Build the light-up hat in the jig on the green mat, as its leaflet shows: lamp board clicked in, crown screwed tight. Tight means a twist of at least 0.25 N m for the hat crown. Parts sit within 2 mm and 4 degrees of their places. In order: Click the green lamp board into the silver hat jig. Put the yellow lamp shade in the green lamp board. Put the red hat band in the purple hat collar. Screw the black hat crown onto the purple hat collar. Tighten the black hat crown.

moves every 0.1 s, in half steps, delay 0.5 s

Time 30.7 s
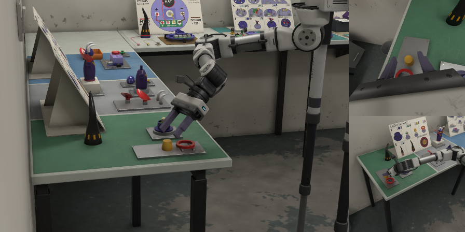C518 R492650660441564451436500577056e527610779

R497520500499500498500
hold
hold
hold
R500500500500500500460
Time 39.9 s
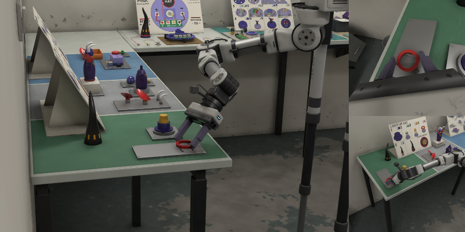C518 R504659662444566449433500574058e529616782

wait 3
R500486500
R498468501
R493448511502502499500e492460506
R484438525502506499500
R470448552502512496500
R454468577503518495500
R448480589505520493500
R450484592505520493500e519476559
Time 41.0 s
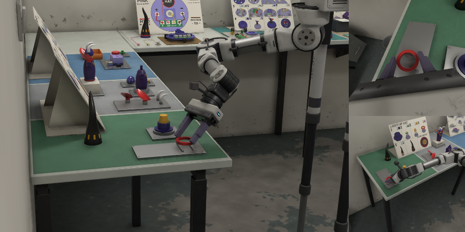C518 R504655663444566449433500574058e528614782

R454486590505520493500e520478558
R455490586505520493500e520480551
R466506567503516495500
R477522546502510496500
R490532523
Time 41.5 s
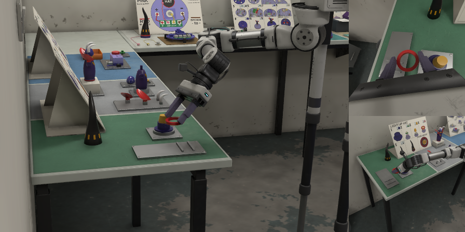C518 R493644682441570460445501583058e531605796

R498530507
R500518500
hold
hold
hold
